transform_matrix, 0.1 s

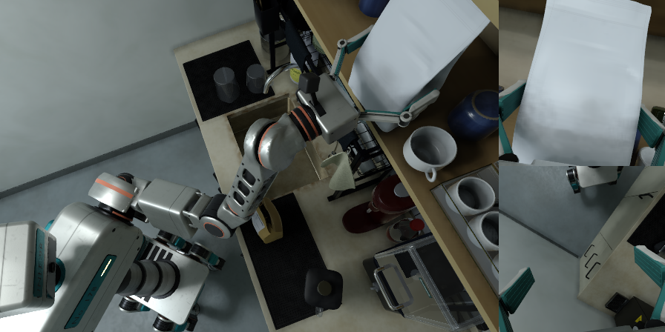R 441 -189 1484, 0 1 -100, 0 100 1, 144. L 652 655 1753, 59 78 21, 80 -60 0, 144. Camera 603 249 2186, -24 29 -93, 90 42 -10
right matrix: -1.000 0.000 0.000 0.441 0.000 1.000 0.007 -0.189 0.000 0.007 -1.000 1.484; gripper: 0.144
left matrix: -0.126 0.798 0.590 0.652 -0.164 -0.603 0.780 0.655 0.978 0.001 0.207 1.753; gripper: 0.144

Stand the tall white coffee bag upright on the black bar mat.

right matrix: -1.000 0.001 0.000 0.441 0.001 1.000 0.007 -0.190 0.000 0.007 -1.000 1.484
left matrix: -0.127 0.796 0.592 0.656 -0.166 -0.606 0.778 0.660 0.978 0.001 0.209 1.753
